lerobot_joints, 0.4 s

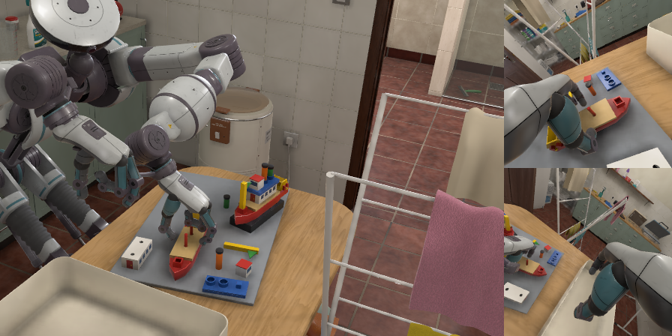R joints 33 113 18 100 111 -63 8, 681 -514 291, 0 0 -100, 99 16 0, 53, tips 22 3 154, 22 99 148, 8 54 93. L joints 144 -1 -103 93 71 -84 114, 715 -272 56, 2 -9 -100, -96 -27 1, 36, tips 21 -20 142, 23 -98 144, 9 -55 82. Torso joints 271. Camera 1316 -1270 891, -36 80 -48, 90 44 7
{"right_j1.pos": 33.1, "right_j2.pos": 113.4, "right_j3.pos": 18.5, "right_j4.pos": 99.9, "right_j5.pos": 110.9, "right_j6.pos": -62.8, "right_j7.pos": 7.8, "right_grip.pos": 45, "right_thumb_x.pos": 21.6, "right_thumb_y.pos": 3.1, "right_thumb_z.pos": 153.7, "right_index_x.pos": 22.1, "right_index_y.pos": 99.4, "right_index_z.pos": 148.5, "right_middle_x.pos": 8.2, "right_middle_y.pos": 54.0, "right_middle_z.pos": 93.3, "left_j1.pos": 144.3, "left_j2.pos": -0.9, "left_j3.pos": -102.7, "left_j4.pos": 92.8, "left_j5.pos": 71.1, "left_j6.pos": -84.3, "left_j7.pos": 113.6, "left_grip.pos": 31, "left_thumb_x.pos": 21.4, "left_thumb_y.pos": -19.7, "left_thumb_z.pos": 142.3, "left_index_x.pos": 23.0, "left_index_y.pos": -97.9, "left_index_z.pos": 144.3, "left_middle_x.pos": 9.0, "left_middle_y.pos": -55.2, "left_middle_z.pos": 82.4, "t1.pos": 271.3}

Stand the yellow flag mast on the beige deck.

{"right_j1.pos": 20.9, "right_j2.pos": 116.2, "right_j3.pos": 27.1, "right_j4.pos": 99.6, "right_j5.pos": 119.7, "right_j6.pos": -57.7, "right_j7.pos": -5.8, "right_grip.pos": 27, "right_thumb_x.pos": 22.7, "right_thumb_y.pos": 19.1, "right_thumb_z.pos": 141.5, "right_index_x.pos": 24.7, "right_index_y.pos": 86.9, "right_index_z.pos": 134.7, "right_middle_x.pos": 8.1, "right_middle_y.pos": 53.8, "right_middle_z.pos": 93.4, "left_j1.pos": 149.3, "left_j2.pos": 3.2, "left_j3.pos": -98.8, "left_j4.pos": 95.6, "left_j5.pos": 75.7, "left_j6.pos": -86.7, "left_j7.pos": 108.3, "left_grip.pos": 33, "left_thumb_x.pos": 21.0, "left_thumb_y.pos": -17.1, "left_thumb_z.pos": 144.9, "left_index_x.pos": 22.5, "left_index_y.pos": -99.4, "left_index_z.pos": 147.0, "left_middle_x.pos": 8.4, "left_middle_y.pos": -54.5, "left_middle_z.pos": 92.3, "t1.pos": 270.8}
